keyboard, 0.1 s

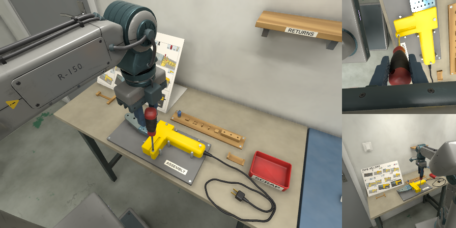R -71 351 311, 0 100 0, 64 0 77, 32. Camera 567, -2 74 67, 100 3 0

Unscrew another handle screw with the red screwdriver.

> d1 w1 q13 x9
